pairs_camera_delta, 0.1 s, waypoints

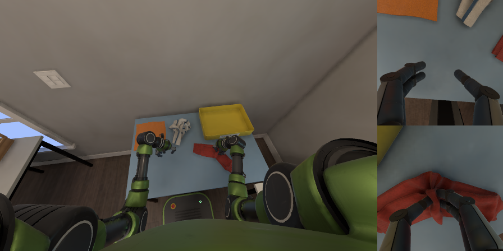R 231 201 951, 2 57 82, 85 42 -31, 2, tips 0 -19 144, 12 0 145, -12 0 145. L -146 184 834, 0 55 83, 99 -12 8, 55, tips 0 37 146, 12 -36 147, -12 -36 147. Base. Head -8 56. Camera 1705, 0 -56 -83

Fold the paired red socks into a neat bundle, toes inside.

R: position x=-8 y=-60 z=-79 rotation rx=-0.3 ry=-0.2 rz=+0.1 grip=-2 thumb thumb_x=+0 thumb_y=+9 thumb_z=-3 index index_x=+0 index_y=-7 index_z=-3 middle middle_x=+0 middle_y=-8 middle_z=-4 | L: position x=+1 y=+0 z=+0 rotation rx=+0.0 ry=+0.1 rz=+0.5 thumb thumb_x=+0 thumb_y=+0 thumb_z=+0 index index_x=+0 index_y=+0 index_z=+0 middle middle_x=+0 middle_y=+0 middle_z=+0 | base forward=-1 left=+0 turn_left=+0.0 | head pan=-0.7 tilt=-0.3
